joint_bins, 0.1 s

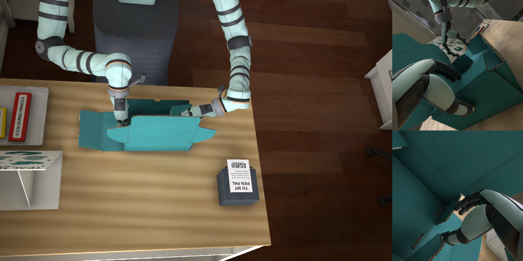R joints 48 19 -36 105 54 -120 92, 521 -49 83, -3 1 -100, 100 1 -3, 49, tips 13 8 105, 17 70 105, 3 71 106. L joints 30 32 -6 92 112 -87 -37, 513 170 70, 15 -38 -91, -20 89 -41, 55, tips 12 -6 104, 18 -70 105, 4 -77 106. Torso joints 208. Base. Camera 1066 -64 1221, -40 21 -89, 7 98 19

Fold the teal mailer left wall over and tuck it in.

130 125 132 123 138 120 129 232 128 127 128 128 131 127 128 129 128 128 128 128 128 128 128 128 169 128 128 128 128 128 128 128 128 128 128 128 128 128
